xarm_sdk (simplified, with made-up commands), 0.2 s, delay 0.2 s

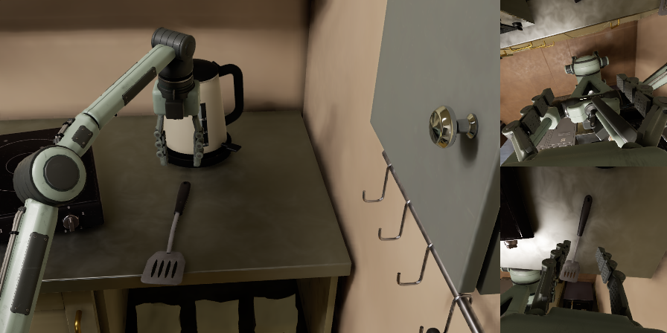R 643 -463 157, 6 -1 -100, -12 -99 0, 53. L 333 -1 365, 0 0 -100, 0 -100 0, 116. Camera -414 -486 842, 82 -9 -56, -10 -99 2
right.set_servo_cartesian([643.2, -462.8, 157.3, -179.9, -3.4, -6.6])
right.set_gripper_position(387)
left.set_servo_cartesian([333.2, -1.1, 365.3, 179.9, -0.1, 0.0])
left.set_gripper_position(850)

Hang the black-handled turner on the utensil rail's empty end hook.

right.set_servo_cartesian([685.1, -461.0, 81.2, -179.9, -5.2, -9.5])
left.set_servo_cartesian([333.4, -1.4, 365.2, 179.9, -0.1, 0.0])
